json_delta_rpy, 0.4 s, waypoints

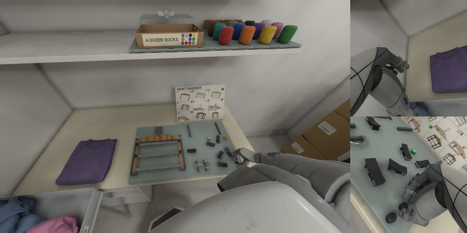R 206 -544 797, 0 0 -100, 100 -1 0, 18, tips 16 34 134, 25 68 135, 7 67 135, -11 43 71. L 495 449 1172, 0 0 -100, -100 0 0, 104, tips 9 10 133, 25 -112 135, 6 -113 135, -11 -113 131. Base. Head -29 46. Camera 122 -39 1535, 61 -33 -72, -48 -88 0

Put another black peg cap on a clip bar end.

{"right": {"position": {"x": -0.2, "y": 0.3, "z": -7.6}, "grip": 0.11, "thumb": {"thumb_x": 0.3, "thumb_y": 0.8, "thumb_z": 0.1}, "index": {"index_x": 0.0, "index_y": -6.2, "index_z": 0.1}, "middle": {"middle_x": -1.0, "middle_y": -2.5, "middle_z": 0.2}, "ring": {"ring_x": 0.0, "ring_y": -0.2, "ring_z": 0.1}}, "left": {"position": {"x": -0.1, "y": 0.0, "z": 0.0}}, "base": {"forward": -0.1, "left": 0.0, "turn_left": 0.0}}
